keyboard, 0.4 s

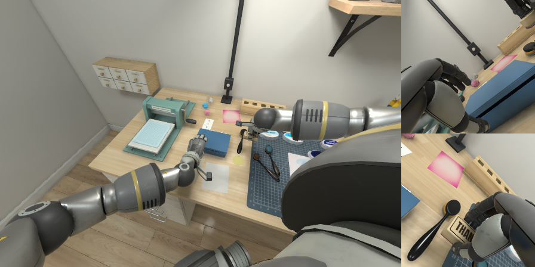R 222 480 445, 0 100 0, 29 0 96, 25, tips 13 19 105, 18 57 105, 3 57 105, -11 56 102, -23 54 92. L 12 502 389, 17 80 57, -23 60 -77, 56, tips 13 -5 105, 17 -74 105, 4 -74 105, -10 -74 102, -23 -76 92. Camera 1323, 0 73 69, 100 0 0

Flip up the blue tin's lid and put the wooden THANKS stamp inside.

R> x15 L> d20 f29 w30 i3
